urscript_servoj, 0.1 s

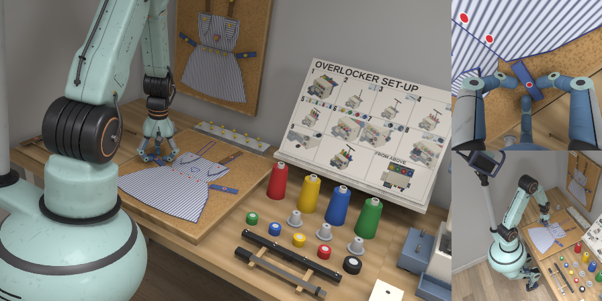R joints -16 27 127 -8 19 -77, 344 109 1, -1 0 -100, -18 98 0, 32, tips 0 -24 132, 21 13 133, -20 11 132. Torso joints 262. Base. Camera -525 -574 668, 78 40 -49, 50 -86 9
servoj([-0.2850, 0.4679, 2.2113, -0.1343, 0.3280, -1.3408])
rq_move(198)
set_thumb([0.000, -0.024, 0.132])
set_index([0.021, 0.013, 0.133])
set_middle([-0.020, 0.011, 0.132])
set_torso([0.262])
set_base([0.000, 0.000, 0.0000])

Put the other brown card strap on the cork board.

servoj([-0.2936, 0.4402, 2.2164, -0.1299, 0.3503, -1.3376])
rq_move(175)
set_thumb([0.000, -0.032, 0.133])
set_index([0.027, 0.016, 0.133])
set_middle([-0.027, 0.016, 0.133])
